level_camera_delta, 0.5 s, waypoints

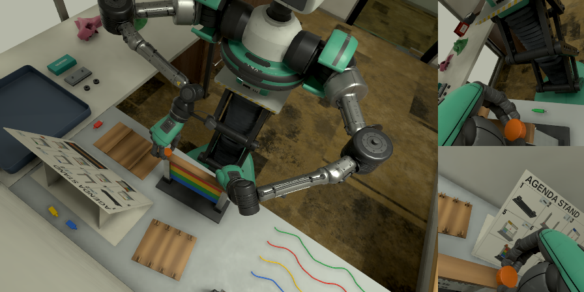R -48 763 435, 1 100 -1, -70 0 -71, 22, tips 15 27 124, 24 63 126, 6 64 125, -10 43 56, -22 42 51. L 156 764 326, -1 100 0, 12 0 -99, 22, tips 16 -28 124, 24 -65 125, 6 -64 125, -10 -42 56, -22 -42 51. Base. Camera 990, 13 84 52, 99 -16 0

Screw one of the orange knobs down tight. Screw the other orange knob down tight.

R501499500501557500485t502518495i498490497m500493497r500500500l500500500 L500499500499556499485t499485496i499507498m500507498r500501500l501501500 B500500500
